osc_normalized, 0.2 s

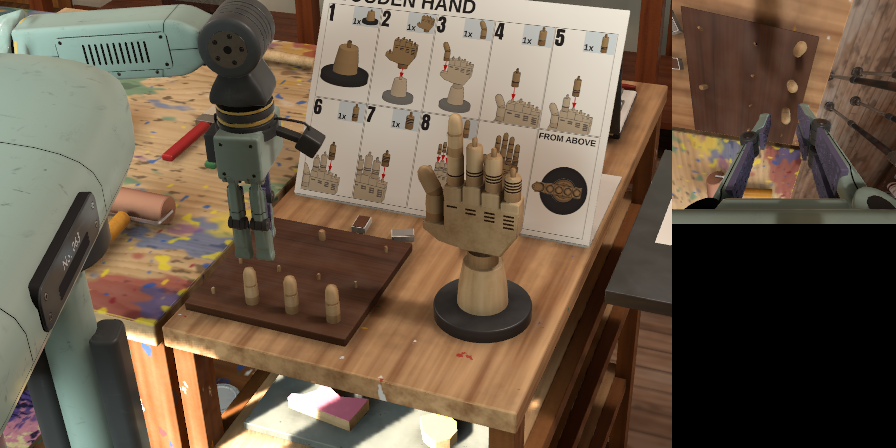R 515 -211 108, 0 0 -100, -99 17 0, 34. Base. Camera -573 -428 799, 84 10 -53, 8 -100 -6

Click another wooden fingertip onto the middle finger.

[0.006, 0.081, -0.077, -0.005, -0.010, 0.011, 0.44, 0.000, 0.000, 0.000]
